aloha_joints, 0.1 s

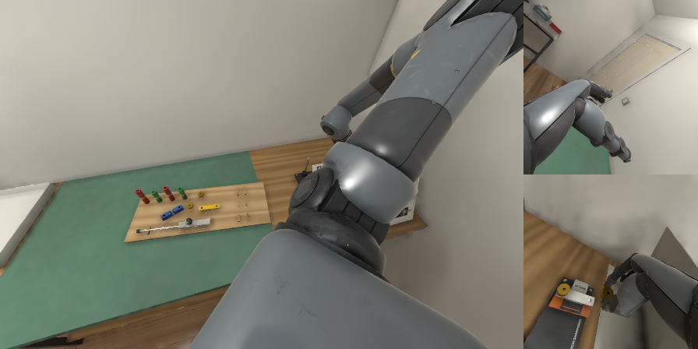R joints 29 135 -94 99 -86 55 -57, 98 -690 983, 0 -1 -100, -81 -58 0, 11, tips 16 26 123, 25 61 125, 6 45 64, -14 43 56. L joints -46 80 69 136 -122 33 -40, 486 277 1347, 74 -67 -2, -66 -74 11, 96, tips 17 13 122, 29 -106 123, 6 -107 125, -18 -107 121. Torso joints 724. Base. Head -57 48. Camera 93 -66 1478, 37 -56 -74, -83 -55 0
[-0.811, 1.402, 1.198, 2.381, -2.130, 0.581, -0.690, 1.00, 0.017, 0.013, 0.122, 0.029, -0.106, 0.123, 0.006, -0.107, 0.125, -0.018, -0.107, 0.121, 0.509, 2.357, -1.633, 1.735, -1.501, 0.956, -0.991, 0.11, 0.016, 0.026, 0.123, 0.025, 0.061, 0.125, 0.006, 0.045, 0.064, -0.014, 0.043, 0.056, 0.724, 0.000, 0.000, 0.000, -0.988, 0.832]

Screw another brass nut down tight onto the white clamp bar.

[-0.813, 1.400, 1.197, 2.380, -2.129, 0.579, -0.692, 1.00, 0.017, 0.013, 0.122, 0.029, -0.106, 0.123, 0.006, -0.107, 0.125, -0.018, -0.107, 0.121, 0.484, 2.272, -1.658, 1.699, -1.535, 0.900, -0.950, 0.00, 0.019, 0.039, 0.120, 0.024, 0.048, 0.121, 0.006, 0.044, 0.064, -0.013, 0.042, 0.057, 0.724, 0.000, 0.000, 0.000, -0.986, 0.831]
